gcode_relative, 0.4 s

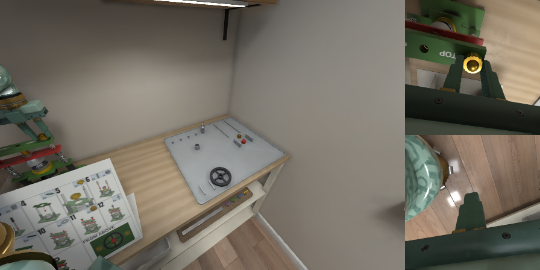R 151 -290 466, 20 -5 -98, 66 -73 17, 0. L 311 735 1101, -1 -1 -100, 78 -62 0, 27. Base. Head 20 38. Camera 137 29 1416, 74 27 -61, 34 -94 0

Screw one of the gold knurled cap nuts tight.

T2 G91 G1 X0.1 Y0.6 Z-0.1 A-0.1 B-0.3 C-44.2 S16.9
